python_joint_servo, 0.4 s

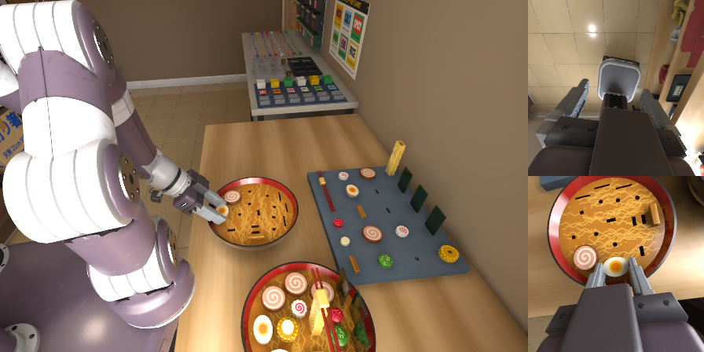R joints -21 -7 46 123 -60 43 154, 296 -237 85, 12 -58 -81, -98 -19 -1, 44. L joints -21 7 28 116 0 29 21, 341 78 78, 0 0 -100, 0 -100 0, 94. Torso joints 630. Base. Camera -128 -409 594, 74 9 -67, 9 -100 -3
right.servo_j([-0.371, -0.114, 0.795, 2.151, -1.042, 0.742, 2.696])
right.gripper.move(0.044)
left.servo_j([-0.374, 0.121, 0.493, 2.017, 0.002, 0.511, 0.372])
left.gripper.move(0.094)
torso.move(0.630)
base.move(0.000, 0.000, 0.000)

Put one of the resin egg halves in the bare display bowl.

right.servo_j([-0.370, -0.111, 0.793, 2.148, -1.038, 0.743, 2.691])
right.gripper.move(0.034)
left.servo_j([-0.374, 0.121, 0.492, 2.017, 0.002, 0.511, 0.372])
